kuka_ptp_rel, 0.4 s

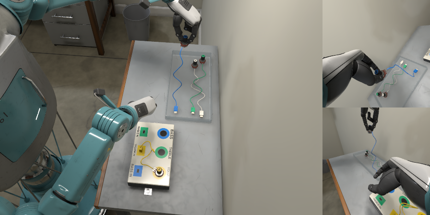R joints 60 7 -66 93 55 -58 48, 423 161 139, -34 46 -82, 81 59 0, 13, tips 15 27 124, 15 67 125, 7 44 74. L joints 58 61 -29 102 66 -84 17, 526 375 255, 0 0 -100, -99 16 0, 3, tips 15 -33 124, 16 -58 125, 7 -45 63. Torso joints 344. Base. Camera 605 -290 839, -13 55 -83, 97 23 0

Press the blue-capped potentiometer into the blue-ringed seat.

R: PTP_REL {A1 0.00, A2 -0.03, A3 -0.02, A4 0.02, A5 -0.05, A6 -0.02, A7 0.05}
L: PTP_REL {A1 11.13, A2 -8.51, A3 -1.39, A4 -2.22, A5 8.80, A6 -8.58, A7 -11.78}
L: GRIP(0.0)
L: SET_thumb({thumb_x -0.1, thumb_y 5.0, thumb_z 1.5})
L: SET_index({index_x -0.6, index_y -4.7, index_z 1.9})
